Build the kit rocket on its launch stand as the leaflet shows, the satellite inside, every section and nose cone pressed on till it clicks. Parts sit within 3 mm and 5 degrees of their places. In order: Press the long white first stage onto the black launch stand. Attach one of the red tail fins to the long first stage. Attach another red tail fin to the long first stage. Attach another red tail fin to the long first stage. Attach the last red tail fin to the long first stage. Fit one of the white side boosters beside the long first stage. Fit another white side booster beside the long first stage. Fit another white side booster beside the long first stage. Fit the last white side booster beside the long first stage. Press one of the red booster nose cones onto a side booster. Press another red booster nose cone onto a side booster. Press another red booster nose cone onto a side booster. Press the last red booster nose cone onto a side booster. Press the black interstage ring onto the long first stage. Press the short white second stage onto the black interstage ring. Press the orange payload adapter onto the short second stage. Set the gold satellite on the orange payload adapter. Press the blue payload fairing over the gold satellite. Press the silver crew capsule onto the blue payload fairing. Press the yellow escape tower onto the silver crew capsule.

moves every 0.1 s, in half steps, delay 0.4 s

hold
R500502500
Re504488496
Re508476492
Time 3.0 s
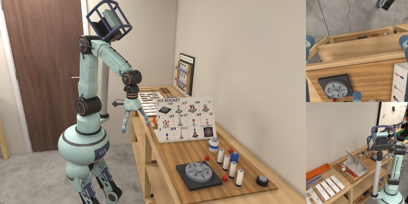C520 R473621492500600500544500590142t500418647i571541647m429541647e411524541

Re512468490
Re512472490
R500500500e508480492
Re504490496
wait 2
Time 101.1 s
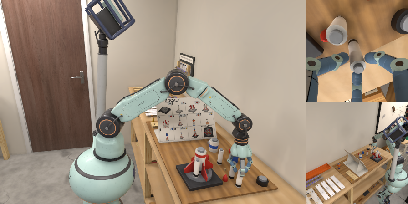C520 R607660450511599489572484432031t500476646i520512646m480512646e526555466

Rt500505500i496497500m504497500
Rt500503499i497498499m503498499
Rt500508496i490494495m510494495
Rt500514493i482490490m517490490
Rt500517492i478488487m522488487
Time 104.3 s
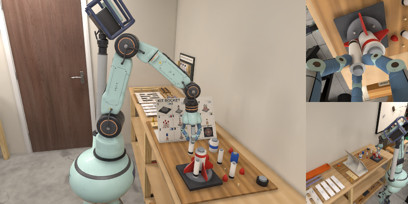C520 R549631470510599493585488449020t500482646i516509646m485509646e471519475

hold
R500500500500498498500
hold
R500500500500500500500
hold
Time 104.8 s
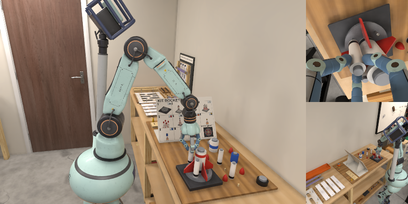C520 R550644472512599492585486449020t500482646i516509646m485509646e480521476

R502500500500500502500
R504502502
R504506502502500502500
R502508500
R500510500500500500500
R500512500
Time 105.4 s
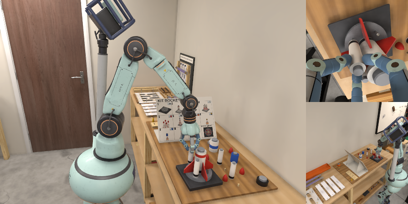C520 R550644472512599492585486450020t500482646i516509646m485509646e481521476

R500512500
R500512500
R500512500
R500510500
R500510500
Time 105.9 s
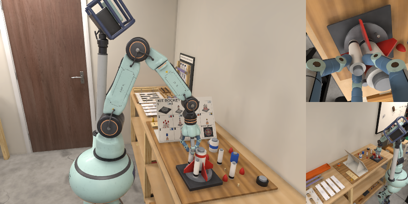C520 R550646472511599493585487450020t500482646i516509646m485509646e483522476

R500510500
R500512500
R500512500
R500512500
R500508500
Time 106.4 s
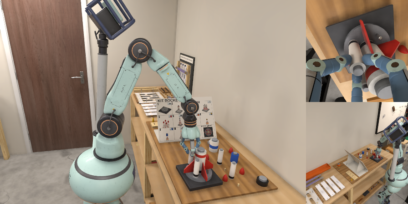C520 R550649472511599493585487450020t500482646i516509646m485509646e485523476

R500504500
R500500500
hold
hold
hold
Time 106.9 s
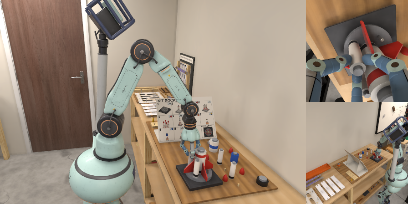C520 R550652472511599493585487450020t500482646i516509646m485509646e487524476

hold
hold
Rt500509496i487493493m513493493
Rt500502499i498499499m502499499
Rt500498500i501501500m499501500
Rt500496500i503502500m497502500
Rt500493500i506503500m494503500
Rt500493500i507504500m493504500
Ri505503500m495503500
Ri502501500
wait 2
R500480500
